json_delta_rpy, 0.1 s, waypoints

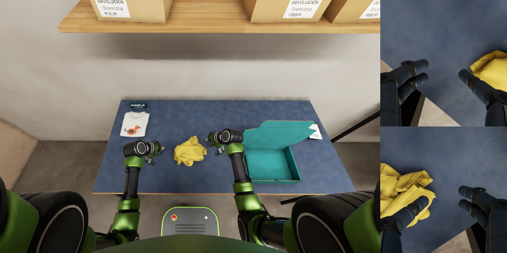R 475 -132 136, -1 0 -100, -64 -77 1, 44, tips 0 -31 145, 12 30 147, -12 30 147. L 422 187 130, -1 1 -100, 71 -71 -1, 45, tips 0 32 145, 12 -30 147, -12 -30 147. Base. Head 0 58. Camera 101 0 980, 53 0 -85, 0 -100 0

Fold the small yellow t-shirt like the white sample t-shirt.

{"right": {"position": {"x": 33.1, "y": 31.0, "z": -8.5}, "rotation": {"roll": 0.5, "pitch": -0.5, "yaw": 1.2}, "thumb": {"thumb_x": 0.0, "thumb_y": -0.3, "thumb_z": 0.0}, "index": {"index_x": 0.0, "index_y": -0.6, "index_z": -0.2}, "middle": {"middle_x": 0.0, "middle_y": -0.6, "middle_z": -0.2}}, "left": {"position": {"x": 18.0, "y": -25.5, "z": -9.1}, "rotation": {"roll": -0.2, "pitch": -0.3, "yaw": -0.2}, "thumb": {"thumb_x": 0.0, "thumb_y": -0.1, "thumb_z": -0.4}, "index": {"index_x": 0.0, "index_y": -0.5, "index_z": -0.1}, "middle": {"middle_x": 0.0, "middle_y": -0.5, "middle_z": -0.1}}, "base": {"forward": 0.4, "left": 0.6, "turn_left": 0.0}, "head": {"pan": -0.5, "tilt": 0.0}}
